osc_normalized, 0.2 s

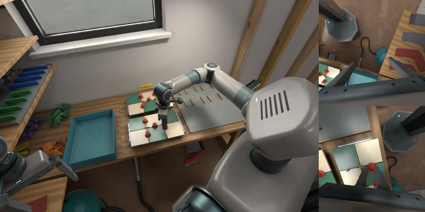R 507 -62 109, 0 0 -100, -65 76 0, 26. L 435 479 315, 0 0 -100, 0 100 0, 128. Base. Camera 88 289 817, 56 -43 -70, -65 -75 -6

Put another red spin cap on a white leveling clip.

[0.001, 0.001, -0.009, 0.000, 0.000, 0.000, 0.99, 0.000, 0.000, 0.000, 0.000, 0.000, 0.000, -1.00, 0.000, 0.000, 0.000]
